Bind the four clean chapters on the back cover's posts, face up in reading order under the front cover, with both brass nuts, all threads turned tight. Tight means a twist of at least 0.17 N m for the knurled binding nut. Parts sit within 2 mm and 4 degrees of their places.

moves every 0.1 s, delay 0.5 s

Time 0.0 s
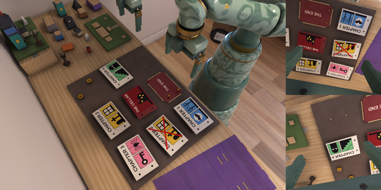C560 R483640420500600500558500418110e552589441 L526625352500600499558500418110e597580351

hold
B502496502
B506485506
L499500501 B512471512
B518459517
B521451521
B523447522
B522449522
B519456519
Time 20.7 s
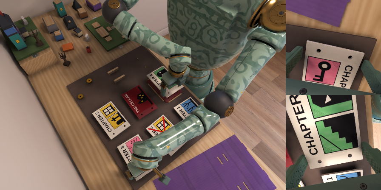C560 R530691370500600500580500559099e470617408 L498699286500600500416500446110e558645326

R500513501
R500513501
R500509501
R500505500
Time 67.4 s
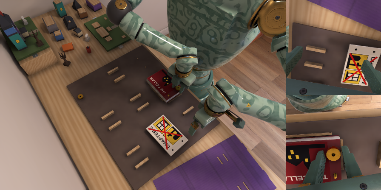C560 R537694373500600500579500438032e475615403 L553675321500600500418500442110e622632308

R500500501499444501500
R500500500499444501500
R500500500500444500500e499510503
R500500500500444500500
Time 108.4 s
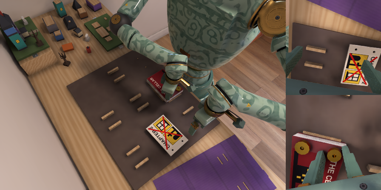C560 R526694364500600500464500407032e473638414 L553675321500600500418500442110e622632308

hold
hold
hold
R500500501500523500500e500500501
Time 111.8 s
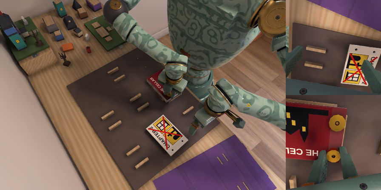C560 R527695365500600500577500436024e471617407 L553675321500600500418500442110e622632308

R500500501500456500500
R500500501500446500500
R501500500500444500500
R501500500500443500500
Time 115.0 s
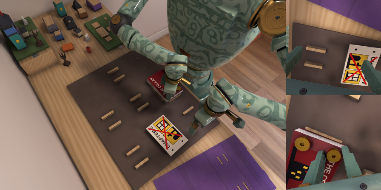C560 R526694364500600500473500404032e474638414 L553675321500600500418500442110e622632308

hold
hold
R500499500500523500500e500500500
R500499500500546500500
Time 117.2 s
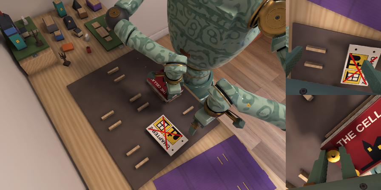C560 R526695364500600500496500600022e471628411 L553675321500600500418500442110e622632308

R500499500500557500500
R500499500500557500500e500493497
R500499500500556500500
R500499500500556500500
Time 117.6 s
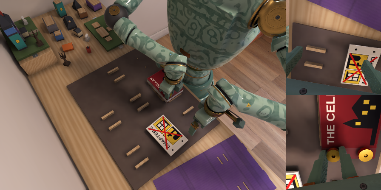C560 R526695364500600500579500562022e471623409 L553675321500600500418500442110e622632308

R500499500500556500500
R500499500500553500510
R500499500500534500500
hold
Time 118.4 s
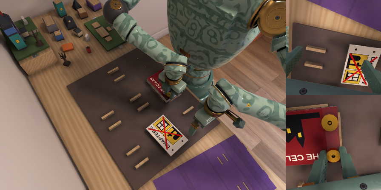C560 R526695364500600500563500422032e472617406 L553675321500600500418500442110e622632308

R500499500500445500500
R501500501500443500500
R501500501500444500500
R500500500500444501500
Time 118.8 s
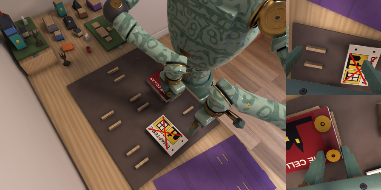C560 R526695364500600500556500417032e472616406 L553675321500600500418500442110e622632308

R500499500500444501500
R500500501500444500500
R501500501500444500500e499512505
R500500500500444500500
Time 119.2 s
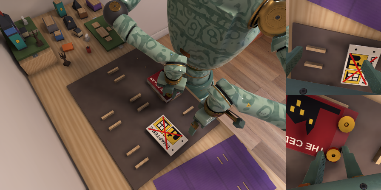C560 R526695364500600500597500476032e471620408 L553675321500600500418500442110e622632308

R500500500500444500500
R500499500500444500500
R501500501500443500500
R501500501500444501500
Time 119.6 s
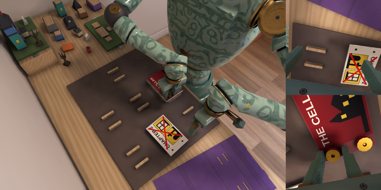C560 R526695364500600500583500556032e471623409 L553675321500600500418500442110e622632308

R500500500500444501500e502510504
R500499500500444500500
R500499500500444500500
R501500501500444500500
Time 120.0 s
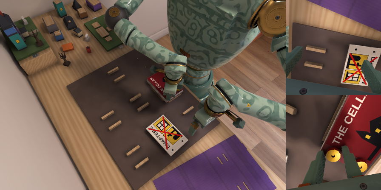C560 R526695364500600500503500600032e471628411 L553675321500600500418500442110e622632308

R501500500500444500500
R500500500500444500500
R500500501500444500500e501510504
R500499501500444500500
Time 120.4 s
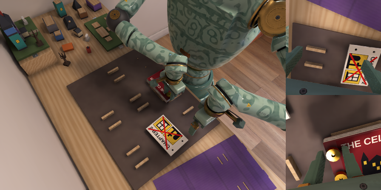C560 R526695364500600500435500576032e472631412 L553675321500600500418500442110e622632308

R500499500500444500500
R500500500500444500500
R500500501500444500500
R500500501500448500500e503508504
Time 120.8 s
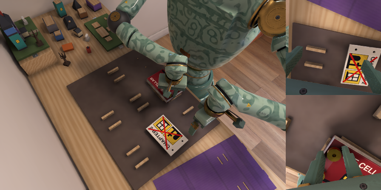C560 R526695364500600500400500492032e473635413 L553675321500600500418500442110e622632308

R500500500500467500500
hold
hold
R501499500500500500483
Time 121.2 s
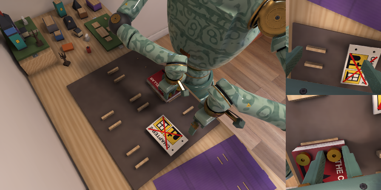C560 R526695364500600500431500428032e473637414 L553675321500600500418500442110e622632308

hold
hold
hold
R500499501500504500500
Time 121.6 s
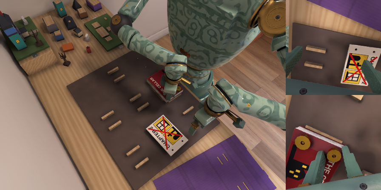C560 R526695364500600500474500403032e474639415 L553675321500600500418500442110e622632308

R500499501500522500500
R500499501500542500500
R500499501500551500500
R500499501500553500500
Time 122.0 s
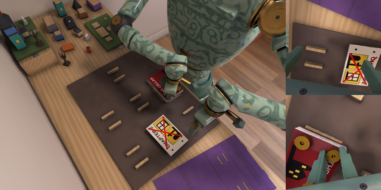C560 R526695364500600500474500403023e474639415 L553675321500600500418500442110e622632308

R500499501500553500500
R500499501500553500500e499496498
R500499501500553500500
R500499501500553500500
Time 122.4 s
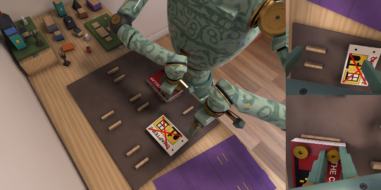C560 R526695364500600500437500422023e473638414 L553675321500600500418500442110e622632308

R500499500500553500500
R500499500500553500500
R501499500500553500500
R501499500500553500500
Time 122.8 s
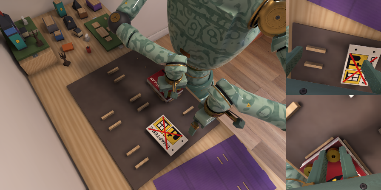C560 R526695364500600500401500490023e473635413 L553675321500600500418500442110e622632308

R501499500500553500500
R500499500499553500500e499495498
R500499500499553500500
R500499500500553500500
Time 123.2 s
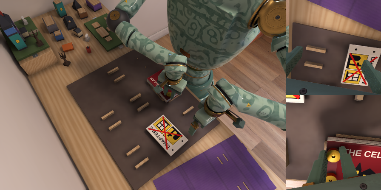C560 R526695364500600500423500564023e472632412 L553675321500600500418500442110e622632308

R501499500500553500500
R500499500500553500500
R500499500500553500500
R500499500500553500500
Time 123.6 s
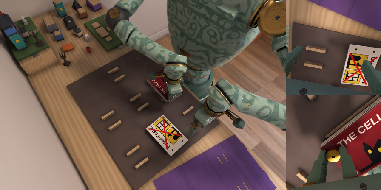C560 R526695364500600500491500600023e471629411 L553675321500600500418500442110e622632308

R500499500500553500500e500495498
R500499500499553500500
R500499500499553500500
R500499499500550500500
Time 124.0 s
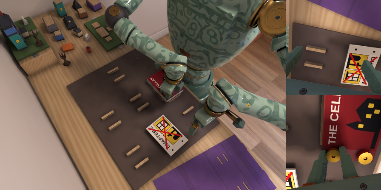C560 R526695364500600500564500577023e471625410 L553675321500600500418500442110e622632308

R500499500500531500500
R500499500500511500500
hold
hold
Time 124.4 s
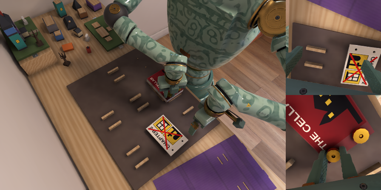C560 R526695364500600500600500508023e471623409 L553675321500600500418500442110e622632308

hold
hold
hold
hold
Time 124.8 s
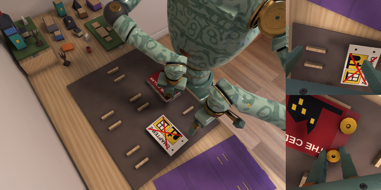C560 R526695364500600500596500471023e471620408 L553675321500600500418500442110e622632308

hold
R501499501500517500500
R500499501500530500500
R500499501500523500500
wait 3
R500499501500516500500
R500499501499530500500
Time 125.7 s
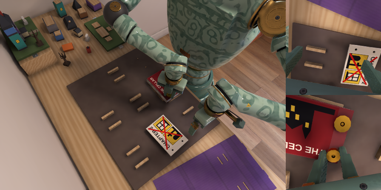C560 R526695364500600500587500451023e471619407 L553675321500600500418500442110e622632308

R500499501499523500500
hold
R500499501500501500500
hold
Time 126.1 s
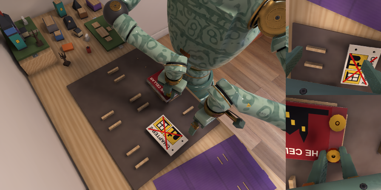C560 R526695364500600500583500444023e471619407 L553675321500600500418500442110e622632308

R500499500500503500500
R500499500500516500500
R500499500500528500500
R500499501500522500500
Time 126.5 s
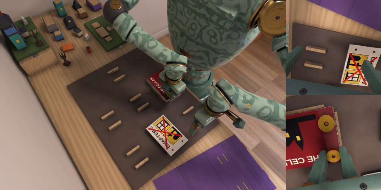C560 R526695364500600500563500422023e471617406 L553675321500600500418500442110e622632308

hold
hold
hold
R501498501500500500510
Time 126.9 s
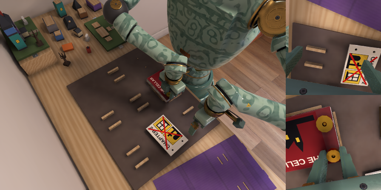C560 R526695364500600500555500416023e472616406 L553675321500600500418500442110e622632308

R501499500500500500509
R500499500
hold
R500500500500487500500
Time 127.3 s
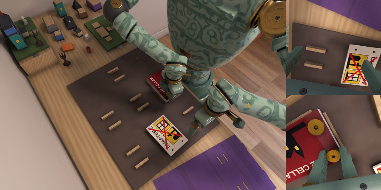C560 R526695364500600500537500407023e472615406 L553675321500600500418500442110e622632308

R500500500500465500500e498510504
R500500501500450500500
R500499501500445500500
R501499500500444500500
